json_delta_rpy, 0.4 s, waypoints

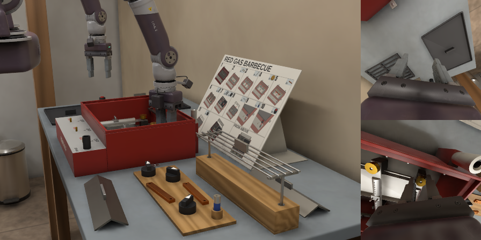R 489 -117 72, 0 0 -100, 47 -88 1, 28. L 399 381 178, -1 -1 -100, -77 64 0, 64. Base. Camera 67 -1244 439, 37 89 -27, 92 -39 -2

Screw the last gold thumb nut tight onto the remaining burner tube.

{"right": {"position": {"x": -0.3, "y": -0.2, "z": 4.4}, "rotation": {"roll": -0.2, "pitch": 0.3, "yaw": 42.5}, "grip": 0.41}, "left": {"position": {"x": 0.0, "y": 0.2, "z": -0.1}, "rotation": {"roll": 0.1, "pitch": -0.1, "yaw": 0.0}}, "base": {"forward": -0.5, "left": 0.5, "turn_left": 0.0}}
